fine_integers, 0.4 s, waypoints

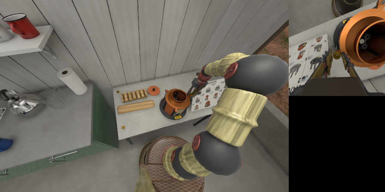R 539 -213 211, 1 1 -100, 2 100 1, 34. Base. Camera 46 191 924, 54 2 -84, 3 -100 0
53874,-21271,21126,275,31281,147,3365,0,0,0

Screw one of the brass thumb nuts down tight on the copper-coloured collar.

53934,-21257,21100,-12900,28554,42,3603,-17,49,2
